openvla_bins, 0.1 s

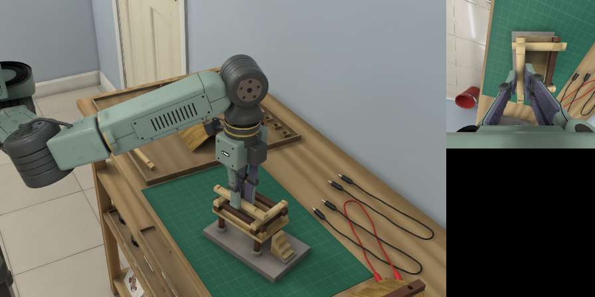R 33 92 1014, -1 83 56, 68 -40 61, 13. Base. Camera 779, 1 -83 -56

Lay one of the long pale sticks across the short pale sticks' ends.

128 131 130 128 128 128 1 128 128 128
